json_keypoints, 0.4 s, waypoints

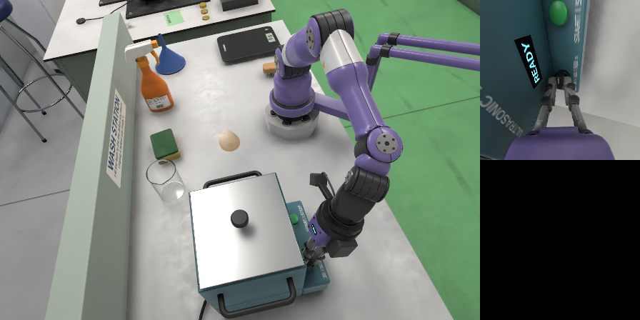R 359 228 906, 30 -18 -94, -65 69 -34, 11. Camera 543 278 1454, -44 -42 -79, -56 82 -12
{"arm": {"points": [323.3, 249.4, 1018.3, 369.3, 217.2, 911.1, 349.0, 238.8, 900.5]}}

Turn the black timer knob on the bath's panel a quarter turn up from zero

{"arm": {"points": [323.1, 250.3, 1018.0, 373.8, 212.6, 913.6, 344.4, 243.6, 897.9]}}
